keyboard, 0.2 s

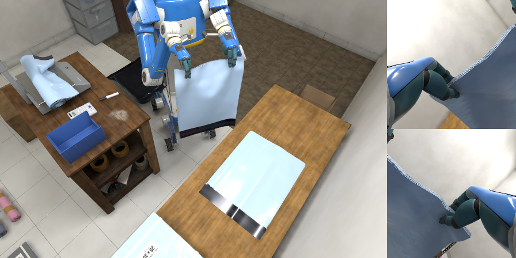R -14 769 808, 19 84 -51, 29 -54 -79, 6, tips 22 26 126, 21 49 125, 7 45 124. L 184 767 881, 19 84 -51, -29 55 79, 7, tips 9 -26 126, 21 -46 124, 7 -51 126. Base. Camera 1967, 1 83 56, 100 -1 0

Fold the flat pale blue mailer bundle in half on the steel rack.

R> x6 L> x7 B -9 1 5.2
